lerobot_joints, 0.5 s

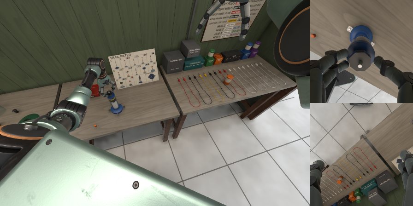R joints 111 -20 5 8 -115 -68, 623 -19 670, 0 0 -100, 0 100 0, 126, tips 0 -75 146, 12 74 147, -12 74 147. L joints 29 36 62 31 -96 143, 524 535 220, -1 0 -100, 94 -35 -1, 43, tips 0 30 145, 12 -30 147, -12 -30 147. Torso joints 894. Base. Camera 123 29 865, 54 21 -81, 37 -93 0
{"right_j1.pos": 111.4, "right_j2.pos": -19.8, "right_j3.pos": 4.9, "right_j4.pos": 7.8, "right_j5.pos": -114.9, "right_j6.pos": -68.1, "right_grip.pos": 100, "right_thumb_x.pos": 0.0, "right_thumb_y.pos": -74.9, "right_thumb_z.pos": 145.6, "right_index_x.pos": 11.5, "right_index_y.pos": 73.6, "right_index_z.pos": 146.7, "right_middle_x.pos": -11.5, "right_middle_y.pos": 73.6, "right_middle_z.pos": 146.7, "left_j1.pos": 29.3, "left_j2.pos": 36.3, "left_j3.pos": 61.6, "left_j4.pos": 31.0, "left_j5.pos": -95.5, "left_j6.pos": 143.1, "left_grip.pos": 34, "left_thumb_x.pos": 0.0, "left_thumb_y.pos": 30.3, "left_thumb_z.pos": 145.1, "left_index_x.pos": 11.5, "left_index_y.pos": -29.8, "left_index_z.pos": 146.5, "left_middle_x.pos": -11.5, "left_middle_y.pos": -29.6, "left_middle_z.pos": 146.7, "t1.pos": 893.6, "forward.pos": 0.0, "left.pos": 0.0, "turn_left.pos": 0.0}

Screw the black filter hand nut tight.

{"right_j1.pos": 111.3, "right_j2.pos": -19.8, "right_j3.pos": 5.0, "right_j4.pos": 7.8, "right_j5.pos": -114.9, "right_j6.pos": -68.1, "right_grip.pos": 100, "right_thumb_x.pos": 0.0, "right_thumb_y.pos": -74.9, "right_thumb_z.pos": 145.6, "right_index_x.pos": 11.5, "right_index_y.pos": 73.6, "right_index_z.pos": 146.8, "right_middle_x.pos": -11.5, "right_middle_y.pos": 73.6, "right_middle_z.pos": 146.8, "left_j1.pos": 29.2, "left_j2.pos": 36.3, "left_j3.pos": 61.7, "left_j4.pos": 31.0, "left_j5.pos": -95.5, "left_j6.pos": 145.7, "left_grip.pos": 17, "left_thumb_x.pos": 0.0, "left_thumb_y.pos": 19.3, "left_thumb_z.pos": 145.1, "left_index_x.pos": 11.5, "left_index_y.pos": -17.6, "left_index_z.pos": 146.5, "left_middle_x.pos": -11.5, "left_middle_y.pos": -17.3, "left_middle_z.pos": 146.7, "t1.pos": 893.5, "forward.pos": 0.1, "left.pos": 0.2, "turn_left.pos": 0.0}
